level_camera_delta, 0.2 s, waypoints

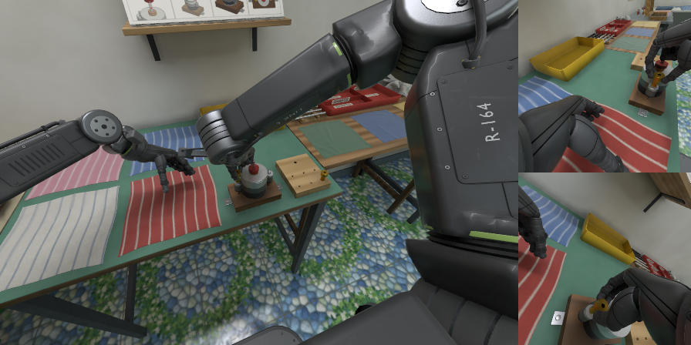R -59 358 356, 0 100 -1, 13 1 99, 14, tips 11 25 104, 20 52 105, 5 53 105, -9 35 48, -18 35 43. L -213 383 354, 39 83 -41, -35 -28 -90, 81, tips 13 10 103, 18 -89 104, 3 -90 105, -11 -90 102, -24 -88 86. Base. Head -20 45. Camera 468, 0 71 71, 100 0 0

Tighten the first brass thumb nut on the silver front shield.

R500500501501540499486t505519493i498492497m500492497r500500500l500500500 L500500500 B500500500 E500500
